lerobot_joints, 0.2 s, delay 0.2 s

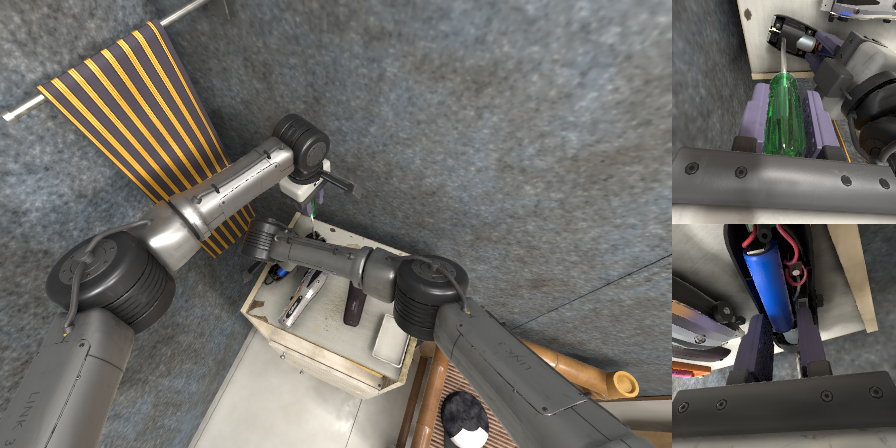R joints 56 -4 -83 53 37 -87 118, 573 24 38, 21 -31 -93, 83 56 0, 24. L joints 74 3 -82 58 73 -87 98, 616 -23 194, -1 -1 -100, -70 72 0, 28. Torso joints 534. Base. Head -10 60. Camera 226 -12 767, 49 -9 -87, -17 -98 0
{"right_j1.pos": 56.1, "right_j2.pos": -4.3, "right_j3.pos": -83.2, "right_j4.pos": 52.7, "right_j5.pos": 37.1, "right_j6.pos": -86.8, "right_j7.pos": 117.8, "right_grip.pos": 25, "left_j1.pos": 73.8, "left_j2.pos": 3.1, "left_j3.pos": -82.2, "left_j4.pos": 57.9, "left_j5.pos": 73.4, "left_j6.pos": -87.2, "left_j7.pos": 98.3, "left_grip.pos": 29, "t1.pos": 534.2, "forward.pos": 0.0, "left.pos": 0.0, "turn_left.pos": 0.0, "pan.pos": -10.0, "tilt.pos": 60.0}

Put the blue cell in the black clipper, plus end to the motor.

{"right_j1.pos": 56.1, "right_j2.pos": -4.3, "right_j3.pos": -83.2, "right_j4.pos": 52.8, "right_j5.pos": 37.1, "right_j6.pos": -86.9, "right_j7.pos": 117.7, "right_grip.pos": 34, "left_j1.pos": 73.5, "left_j2.pos": 3.3, "left_j3.pos": -82.5, "left_j4.pos": 58.1, "left_j5.pos": 73.1, "left_j6.pos": -86.9, "left_j7.pos": 98.4, "left_grip.pos": 0, "t1.pos": 533.9, "forward.pos": 0.0, "left.pos": 0.0, "turn_left.pos": 0.0, "pan.pos": -10.0, "tilt.pos": 60.0}
